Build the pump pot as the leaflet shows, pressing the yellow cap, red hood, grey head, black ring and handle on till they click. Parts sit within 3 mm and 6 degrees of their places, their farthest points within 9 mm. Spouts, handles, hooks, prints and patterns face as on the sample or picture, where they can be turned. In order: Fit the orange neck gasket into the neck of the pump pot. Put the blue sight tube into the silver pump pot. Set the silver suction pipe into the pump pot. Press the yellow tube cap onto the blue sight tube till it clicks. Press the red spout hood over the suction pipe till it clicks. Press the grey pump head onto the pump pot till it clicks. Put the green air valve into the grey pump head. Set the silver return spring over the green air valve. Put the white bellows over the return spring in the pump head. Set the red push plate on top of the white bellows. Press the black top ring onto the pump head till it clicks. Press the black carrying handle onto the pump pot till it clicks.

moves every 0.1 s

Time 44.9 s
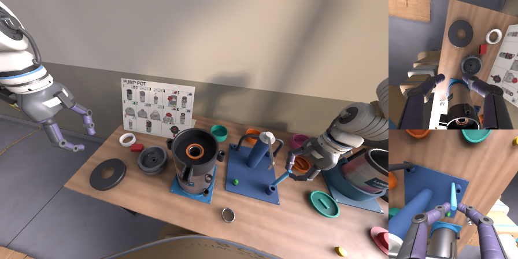C547 R580605301486599500500500400010t500487646i500514647e627518267 L424565304500600500500500600034t500526646i500475647e386488265

hold
hold
R499487499i500482492
R499474499
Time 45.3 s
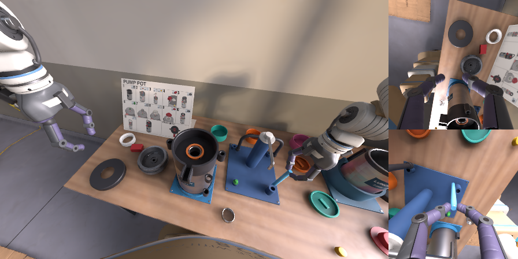C547 R580603301486599500500500400008t500488645i500513646e627517266 L424565304500600500500500600034t500526646i500475647e386488265

R499460499
R499450498
R498444497500503500500e494471487
R496441495500506500500e490465485
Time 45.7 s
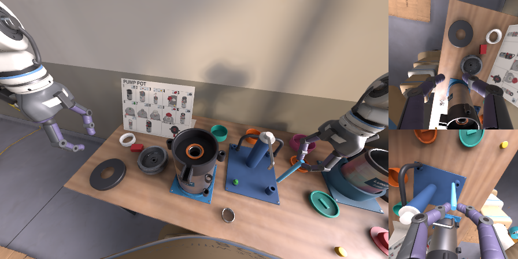C547 R580584300486599501498501400008t500488645i500513646e626509261 L424565304500600500500500600034t500526646i500475647e386488265

R493441491499508500500e488467486
R489443487499510500500e486468484
R482446482499512500500e484467482
R474450479499514500500e482469484
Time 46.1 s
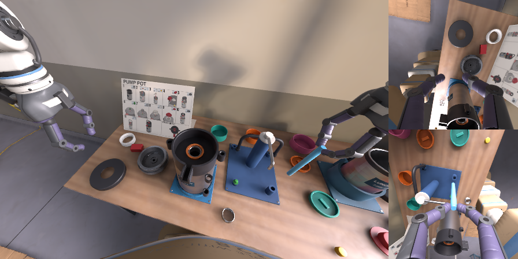C547 R575562296486599503484501401008t500488645i500513646e622495253 L424565304500600500500500600034t500526646i500475647e386488265

R464457480499516500500
R456466484499517500500
R449475489499519500500
R446483492499520501500
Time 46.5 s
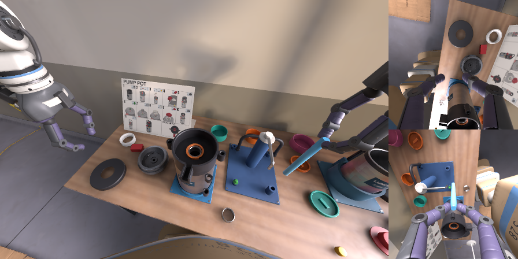C547 R559547290488599506461501408008t500488645i500513646e612484252 L424565304500600500500500600034t500526646i500475647e386488265

R445491494500520501500
R445498494500520501500
R447505493500520502500
R447511493500520502500
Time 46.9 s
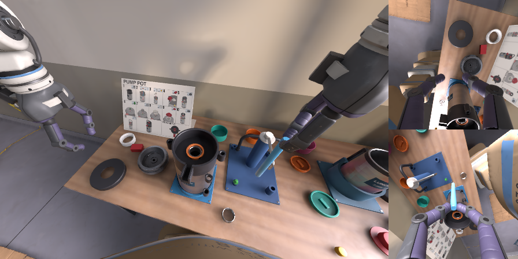C547 R537546287491599510436501423008t500488645i500513646e597478260 L424565304500600500500500600034t500526646i500475647e386488265

R449516493500520502500
R449518494499520502500e452496521
R453518500499518502500
R460517506500514501500
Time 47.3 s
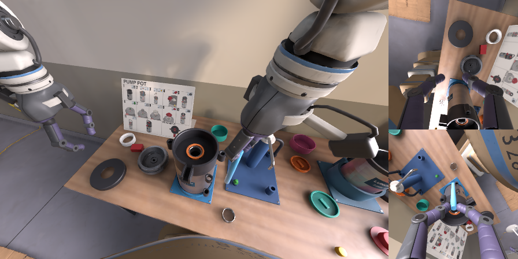C547 R517552286493599511418501443008t500488645i500513646e578476267 L424565304500600500500500600034t500526646i500475647e386488265

R472514511500509501500
R485509513
R495504509
hold
